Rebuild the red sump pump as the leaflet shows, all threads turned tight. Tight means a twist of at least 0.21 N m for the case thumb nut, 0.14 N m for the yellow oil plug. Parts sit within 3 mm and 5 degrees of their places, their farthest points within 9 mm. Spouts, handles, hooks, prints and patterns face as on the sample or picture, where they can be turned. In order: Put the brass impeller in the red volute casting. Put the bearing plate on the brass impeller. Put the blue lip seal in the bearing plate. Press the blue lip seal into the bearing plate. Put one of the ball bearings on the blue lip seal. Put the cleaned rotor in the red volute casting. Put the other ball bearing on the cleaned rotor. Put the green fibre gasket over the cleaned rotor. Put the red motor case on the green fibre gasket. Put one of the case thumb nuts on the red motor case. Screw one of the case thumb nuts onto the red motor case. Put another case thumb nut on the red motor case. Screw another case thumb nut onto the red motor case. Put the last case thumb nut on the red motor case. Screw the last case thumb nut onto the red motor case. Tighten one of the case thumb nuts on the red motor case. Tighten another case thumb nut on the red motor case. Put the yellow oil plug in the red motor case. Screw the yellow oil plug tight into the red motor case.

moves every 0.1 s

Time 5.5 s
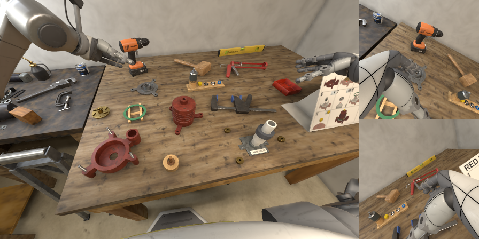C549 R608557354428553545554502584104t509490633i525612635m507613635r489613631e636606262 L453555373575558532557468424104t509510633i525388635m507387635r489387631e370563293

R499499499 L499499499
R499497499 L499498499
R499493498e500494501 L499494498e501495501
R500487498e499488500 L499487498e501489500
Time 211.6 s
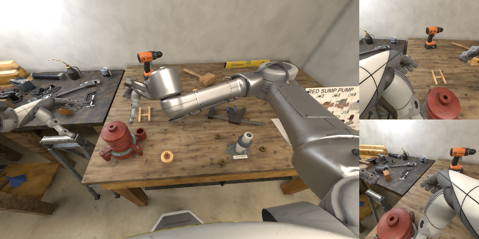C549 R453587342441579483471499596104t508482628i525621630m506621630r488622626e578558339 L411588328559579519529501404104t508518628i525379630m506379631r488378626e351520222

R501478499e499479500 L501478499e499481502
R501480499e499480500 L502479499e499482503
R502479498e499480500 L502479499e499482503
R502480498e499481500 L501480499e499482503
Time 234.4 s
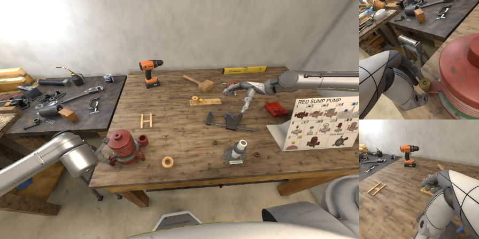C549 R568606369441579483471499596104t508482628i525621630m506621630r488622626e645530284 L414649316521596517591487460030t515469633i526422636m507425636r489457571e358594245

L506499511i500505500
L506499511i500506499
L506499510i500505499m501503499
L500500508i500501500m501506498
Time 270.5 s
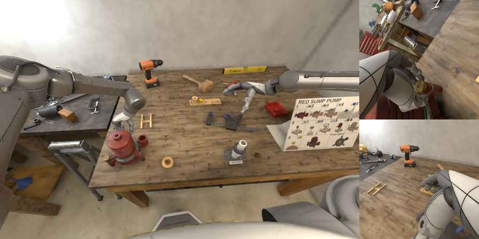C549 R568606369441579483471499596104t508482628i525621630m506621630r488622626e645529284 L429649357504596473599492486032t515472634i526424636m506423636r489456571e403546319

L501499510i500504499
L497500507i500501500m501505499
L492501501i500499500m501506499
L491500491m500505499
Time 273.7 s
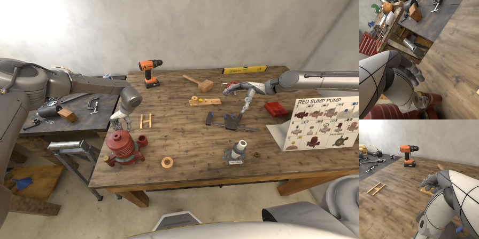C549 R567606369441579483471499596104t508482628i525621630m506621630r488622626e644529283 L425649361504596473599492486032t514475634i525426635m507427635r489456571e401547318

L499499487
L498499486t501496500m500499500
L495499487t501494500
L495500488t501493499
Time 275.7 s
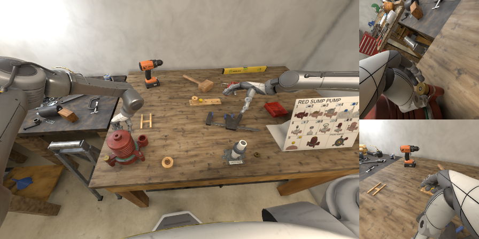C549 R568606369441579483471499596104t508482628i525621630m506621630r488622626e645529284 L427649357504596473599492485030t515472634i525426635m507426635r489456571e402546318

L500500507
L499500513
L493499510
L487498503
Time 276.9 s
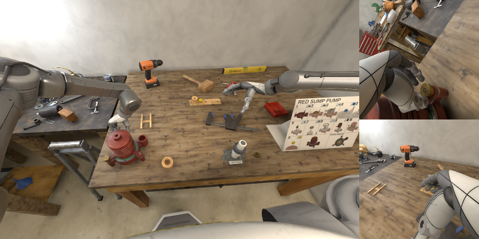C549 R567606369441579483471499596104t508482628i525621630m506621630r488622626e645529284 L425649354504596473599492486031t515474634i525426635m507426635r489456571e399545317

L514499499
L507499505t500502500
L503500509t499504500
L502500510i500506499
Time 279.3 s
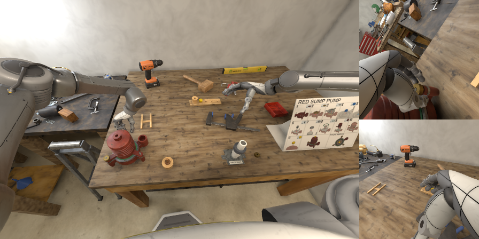C549 R568606369441579483471499596104t508482628i525621630m506621630r488622626e645529283 L429649360504596473599492486031t515472634i526428636m507423636r489456571e404547319

L492500492m500505499
L494499485m500501500
L497499488
Lm499498500
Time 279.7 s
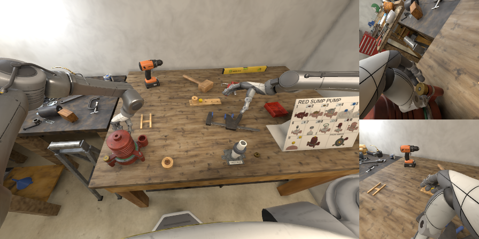C549 R568606369441579483471499596104t508482628i525621630m506621630r488622626e645529283 L427650356504596473599492485030t515472634i526426636m507427635r489456571e401546318

L499499499
hold
L499499500
L500500507
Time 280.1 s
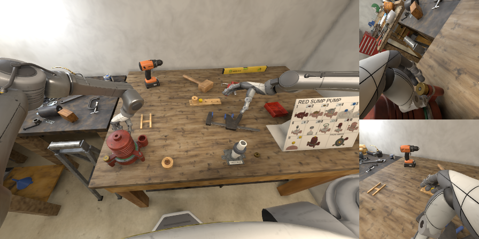C549 R568606369441579483471499596104t508482628i525621630m506621630r488622626e644529283 L427650357504596473599492485030t515472634i526426636m506426635r489456571e401546318

L500500513
L493499510
L487498504
L491498496
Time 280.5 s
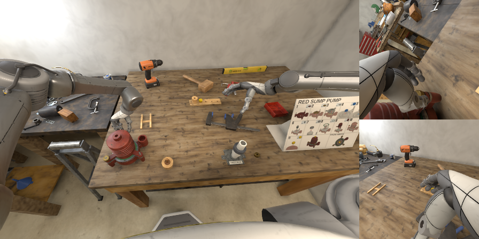C549 R568606369441579483471499596104t508482628i525621630m506621630r488622626e644529283 L425650361504596473599492486033t514475634i526426636m506426635r489456571e402547318

L498498490e499497500
L499499487t501496500e500497500
L497499486t501495500
L495499486t501494499
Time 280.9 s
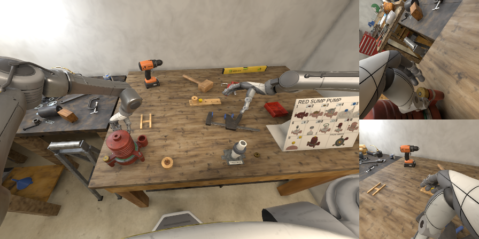C549 R567606369441579483471499596104t508482628i525621630m506621630r488622626e644529283 L425649358504596473599492486036t514478635i526426636m506426635r489456571e400545317

L495500488t501492499
L505500490t502491499
L516500491t502491499
L515500499t501495499
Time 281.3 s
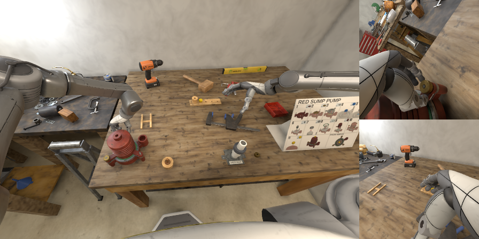C549 R568606369441579483471499596104t508482628i525621630m506621630r488622626e645529284 L427649354504596474599492486029t515472634i526426636m506426635r489456571e401545318

L507499506t500501500
L503499509t499503500
L502499509i499506499
L502500509t500502500m501501500
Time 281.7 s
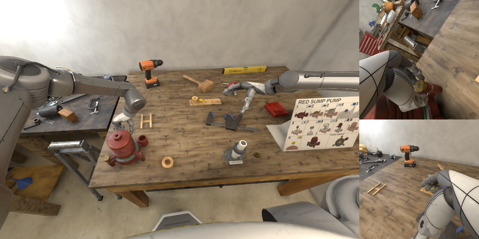C549 R568606369441579483471499596104t508482628i525621630m506621630r488622626e645529283 L430649357504596473599492486032t515471634i526424636m506423636r489456571e404546319

L500500510t500501500i499504499m501503500
L489500508m501505499
L479500504i500499500m500506499
L484499497m500502499
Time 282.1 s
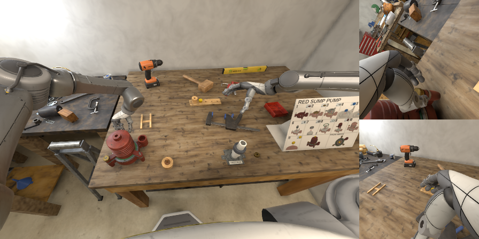C549 R568606369441579483471499596104t508482628i525621630m506621630r488622626e644529283 L427649361504596473599492486029t515472634i525428635m507426635r489456571e402547318

L495499491
L499499487m500499500
L498499486t501496500
L495499487t501494499
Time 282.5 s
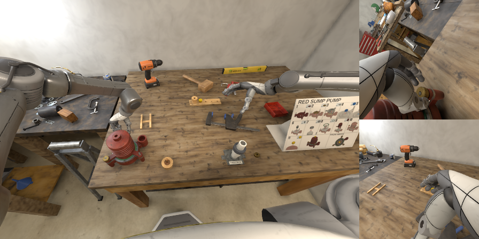C549 R567606369441579483471499596104t508482628i525621630m506621630r488622626e644529283 L425649357504596473599492486035t514477635i525426635m507426635r489456571e400546317

L495499489
L505500490t501492499
L516500492t501491499
L515499499t501496500
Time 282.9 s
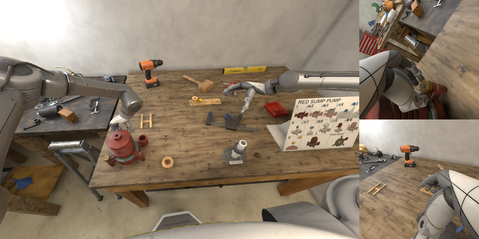C549 R568606369441579483471499596104t508482628i525621630m506621630r488622626e645529284 L428649354504596473599492486029t515471634i525426635m507426635r489456571e401545318

L507499506t500501500
L503500509t499503500
L502500510i500506499
L502499510i500506499
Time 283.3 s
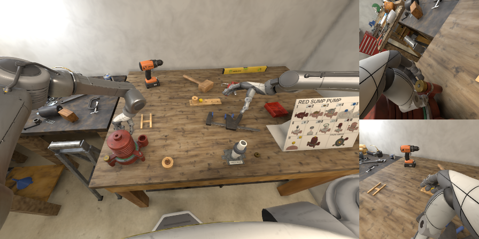C549 R568606369441579483471499596104t508482628i525621630m506621630r488622626e645529284 L430649357504596473599492486032t515472634i525424636m507423636r489456571e404546319

L502499509i500505499
L497500507i500501500m500505499
L492501502i500499501m500506499
L492500492m500506499
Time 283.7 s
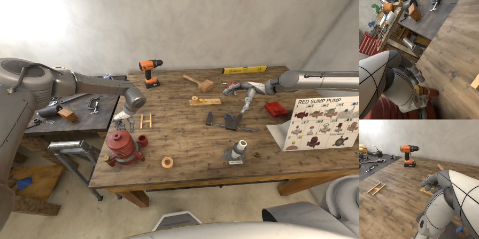C549 R568606369441579483471499596104t508482628i525621630m506621630r488622626e644529283 L428650360504596473599492486030t515472634i525427635m507426635r489456571e404547319

L494499484i500499500m500502499
L496499488m500499500
hold
Li500499500
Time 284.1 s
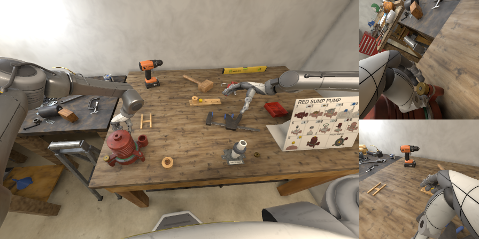C549 R568606369441579483471499596104t508482628i525621630m506621630r488622626e645529284 L427650356504596473599492485030t515472634i525426635m507427635r489456571e401546318

hold
L500499500
L501499506
L500500513
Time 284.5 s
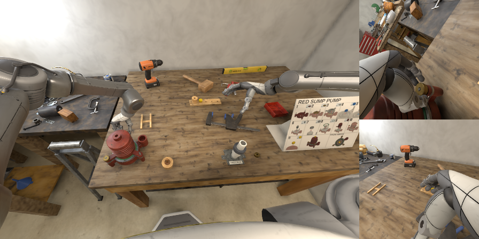C549 R568606369441579483471499596104t508482628i525621630m506621630r488622626e645529283 L427650358504596473599492486030t515472634i525426635m507426635r489456571e402547318

L493499511
L487498504
L491498496
L498499490t500499500
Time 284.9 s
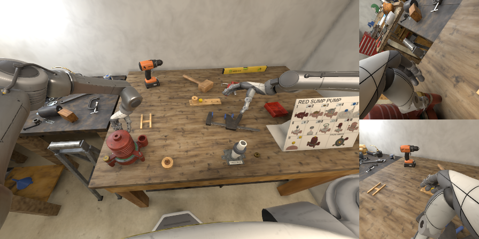C549 R567606369441579483471499596104t508482628i525621630m506621630r488622626e644529283 L425650361504596473599492486033t514475634i525426635m507426635r489456571e401547318

L499499486t500497500
L497499486t501496500
L495499487t501494500
L495499488t501492499
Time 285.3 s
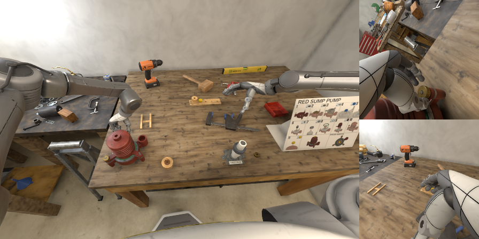C549 R567606369441579483471499596104t508482628i525621630m506621630r488622626e644529283 L425649357504596473599492486036t514478635i525426635m507426635r489456571e399546317

L505500490
L516500492t502491499
L515499499t501496499
L507499506t500501500
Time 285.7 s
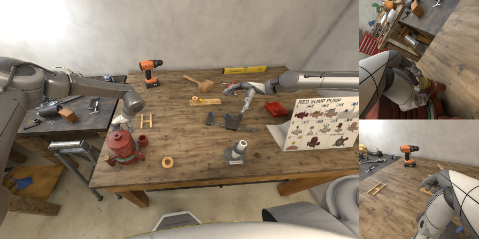C549 R568606369441579483471499596104t508482628i525621630m506621630r488622626e645529284 L429649354504596473599492486029t515469634i526422636m507426635r489456571e402546318

L503500509t499503500i500504499
L502500509i500506499
L502499510i500507499
L500499510t500501500
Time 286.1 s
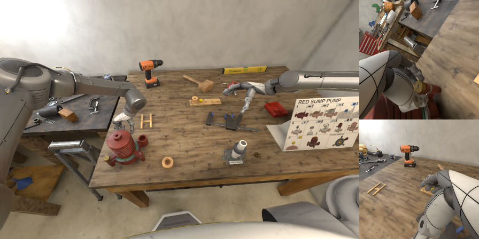C549 R568606369441579483471499596104t508482628i525621630m506621630r488622626e645529284 L430650358504596473599492486032t515472634i526425635m507422636r489456571e404547319

L489499508i500502500m500505499
L480500505i500499500m500506498
L484500497i500498500m500502499
L495499491
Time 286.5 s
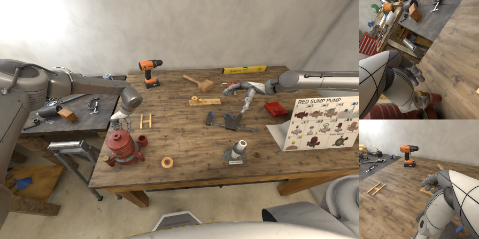C549 R567606369441579483471499596104t508482628i525621630m506621630r488622626e644529283 L425650360504596473599492486032t514475634i526427635m507427635r489456571e401547318

L499499488m500499500
L498499486
L495499487t501495500m500499501
L495500488t501493500
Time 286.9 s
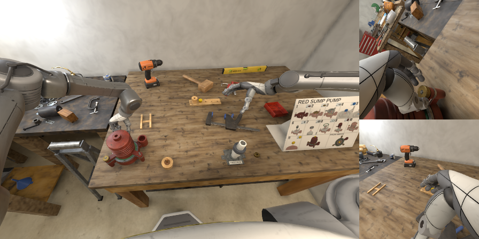C549 R567606369441579483471499596104t508482628i525621630m506621630r488622626e644529283 L425649356504596473599492486035t514478634i526426635m507426635r489456571e399546317

L505500489
L516500491t501492499e512501506
L515499499t501497499e514501507
L507499506t500501500
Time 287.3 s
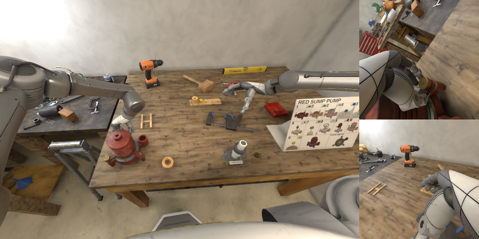C549 R568606369441579483471499596104t508482628i525621630m506621630r488622626e645529284 L429650354504596473599492486030t515470634i526422636m507426636r489456571e402545318

L503499510t500503500
L502500510i500506500
L502500510i499506499
L502500509i499505500m500503499
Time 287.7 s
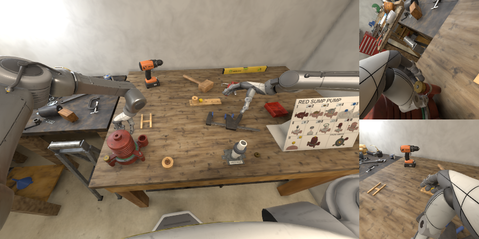C549 R568606369441579483471499596104t508482628i525621630m506621630r488622626e645529284 L430650358504596473599492486033t515473634i526426636m506422637r489456571e405546319

L497500506i500501500m501505498
L492501502i500499500m501507497
L492500493i500498500m500506498
L494499485m500502500
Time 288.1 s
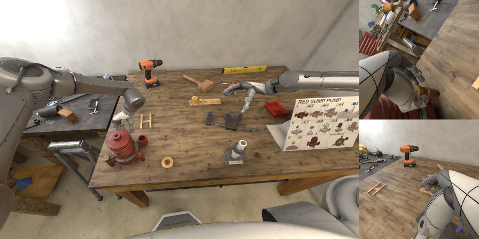C549 R568606369441579483471499596104t508482628i525621630m506621630r488622626e644529283 L428650359504596473599492485030t515473634i525427635m507427634r489456571e403547319

L497499488m500500501
Lm500498501
hold
L499499499
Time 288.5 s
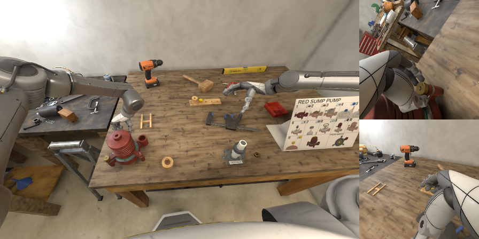C549 R568606369441579483471499596104t508482628i525621630m506621630r488622626e645529284 L427650357504596473599492485030t515473634i525426635m507426635r489456571e402546318

L499499500
L500500507
L500500513
L493499510
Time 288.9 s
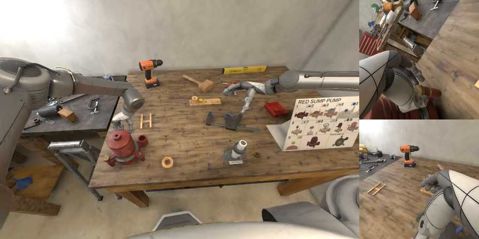C549 R568606369441579483471499596104t508482628i525621630m506621630r488622626e645529283 L428650360504596473599492486030t515473634i525426635m507426635r489456571e403547319

L487498503
L491498496
L498498490
L499499487t501496500
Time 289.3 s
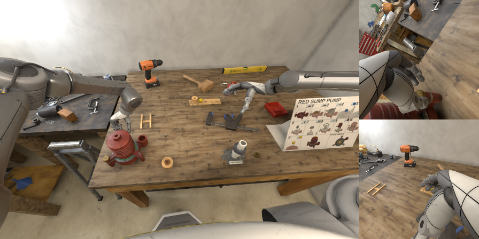C549 R567606369441579483471499596104t508482628i525621630m506621630r488622626e644529283 L425650359504596473599492486034t514476634i525426635m507426635r489456571e401546318

L497499487t501495500
L495499488
L496500488t501492499
L506500489t502491499
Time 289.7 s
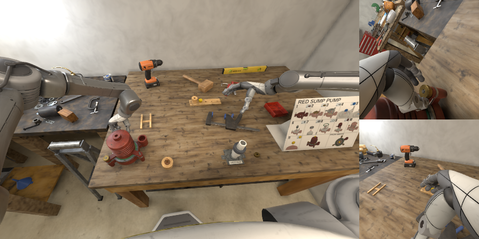C549 R567606369441579483471499596104t508482628i525621630m506621630r488622626e644529283 L424650355504596473599492486035t514477635i525426635m507426635r489456571e399545317

L516500492t502491498
L514499499t501497499
L507499506t500502500
L503500510t499504501
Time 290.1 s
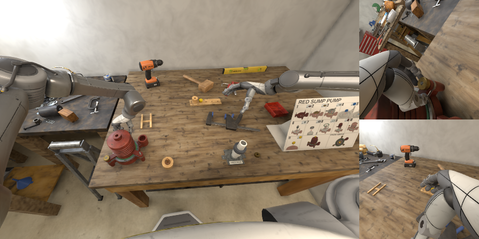C549 R568606369441579483471499596104t508482628i525621630m506621630r488622626e645529284 L429649355504596473599492486030t515469633i525421636m507426635r489456571e402546318

L502500510i500506499
L503500510i500506499
L501500510i500505499
L489500508i500501500m500506499
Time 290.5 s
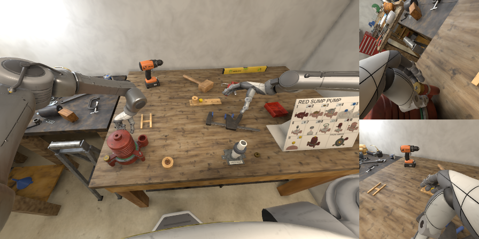C549 R568606369441579483471499596104t508482628i525621630m506621630r488622626e645529284 L430650360504596473599492486032t515473634i525427635m507421636r489456571e405547320

L479499504i500499500m500507498
L484499497m500503499
L495499491m500499500
L499499487i500499500
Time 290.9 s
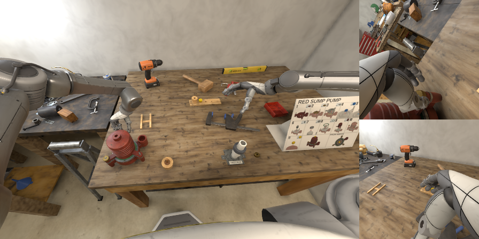C549 R567606369441579483471499596104t508482628i525621630m506621630r488622626e645529283 L425650360504596473599492486033t514476635i525427635m507427635r489456571e401546318

L498499487t501496499
L495500488t501494499
L495500488t501493499
L505500489t501492499
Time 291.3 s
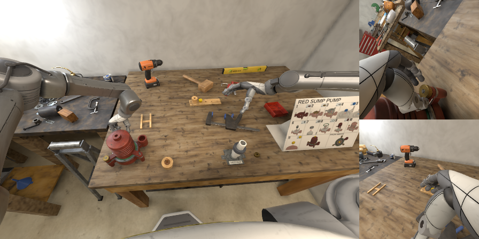C549 R567606369441579483471499596104t508482628i525621630m506621630r488622626e644529283 L424650355504596473599492486035t514477635i525426635m507426635r489456571e399545317

L516499492t501492499
L515499499t501497499
L507499506t500501500
L503500510t499503500
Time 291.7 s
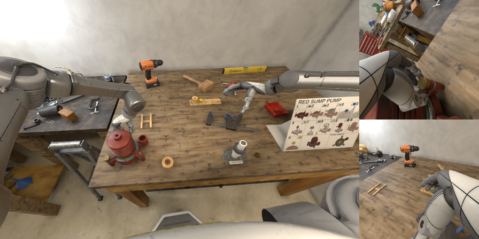C549 R568606369441579483471499596104t508482628i525621630m506621630r488622626e645529284 L429650355504596473599492486030t515470633i525421636m507426635r489456571e402546318

L502500510i500506499
L503500510i500507500
L502499510i500505499m500504499
L497500507i500502500
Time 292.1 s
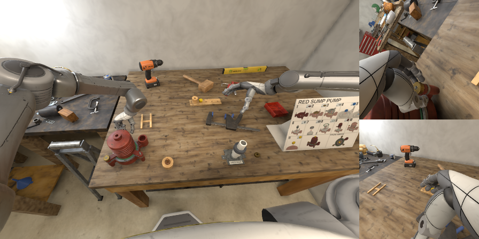C549 R568606369441579483471499596104t508482628i525621630m506621630r488622626e645529284 L430650359504596473599492486032t515473634i526428635m507421636r489456571e405547320

L492501501i500499500m500507498
L492500492m500506498
L494499485i500498500m500504499
L497499488
